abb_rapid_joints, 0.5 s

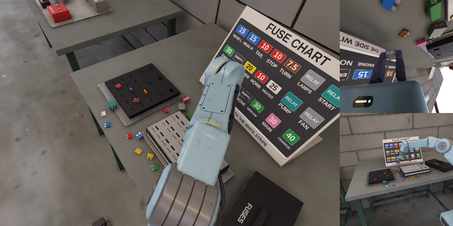R joints -22 43 17 57 -18 68 -47, 648 382 48, 23 38 -90, -87 50 -1, 22. Torso joints 312. Base. Camera 253 48 585, 37 51 -78, 82 -57 2
MoveAbsJ [-22.1,42.8,16.5,56.9,-17.9,68.0,-47.2], vmax, fine, tool0;
g_MoveTo 21.7;
Set_torso [311.6];
Set_base [0.0,0.0,0.0];

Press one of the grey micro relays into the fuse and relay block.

MoveAbsJ [-22.1,42.8,16.5,56.8,-18.0,68.0,-47.2], vmax, fine, tool0;
g_MoveTo 12.8;
Set_base [0.0,-18.5,0.0];
